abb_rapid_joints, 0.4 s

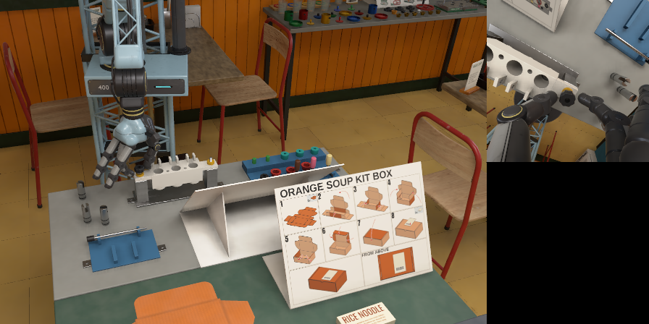R joints -18 25 -9 131 9 25 51, 533 82 927, 1 0 -100, 65 -76 0, 37, tips 0 -32 176, 30 123 158, 0 29 178, -30 123 158. Torso joints 527. Base. Camera 1815 248 1786, -83 10 -55, 9 99 3
MoveAbsJ [-17.6,24.7,-8.9,130.8,8.7,24.7,50.9], vmax, fine, tool0;
g_MoveTo 37.4;
Set_thumb [0.0,-31.7,175.5];
Set_index [30.3,123.1,158.2];
Set_middle [0.0,29.0,177.8];
Set_ring [-30.3,123.4,158.1];
Set_torso [526.9];
Set_base [0.0,0.0,0.0];

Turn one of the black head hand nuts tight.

MoveAbsJ [-6.7,24.4,3.5,130.7,-3.2,24.8,14.6], vmax, fine, tool0;
g_MoveTo 36.7;
Set_thumb [0.0,-31.6,175.7];
Set_index [30.3,123.8,157.5];
Set_middle [0.0,28.8,177.7];
Set_ring [-30.3,124.0,157.5];
Set_base [0.1,0.0,0.0];
